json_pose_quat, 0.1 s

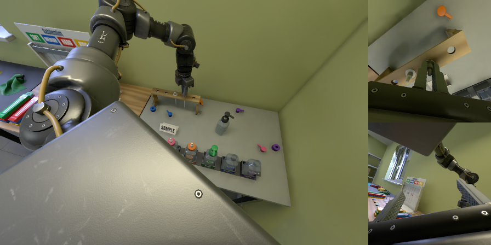R 155 172 263, 14 85 50, 78 -41 47, 110. L 521 435 153, 0 0 -100, -29 -96 0, 12. Base. Head 43 56. Camera 103 49 706, 40 38 -83, 68 -73 0
{"right": {"position": [0.155, 0.172, 0.263], "rotation": [0.350, -0.274, -0.416, -0.793], "gripper": 0.110}, "left": {"position": [0.521, 0.435, 0.153], "rotation": [0.000, -0.989, 0.147, 0.000], "gripper": 0.012}, "base": [0.000, 0.000, 0.000], "head": [0.749, 0.984]}

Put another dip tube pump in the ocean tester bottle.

{"left": {"position": [0.521, 0.435, 0.216], "gripper": 0.009}, "head": [0.748, 0.984]}
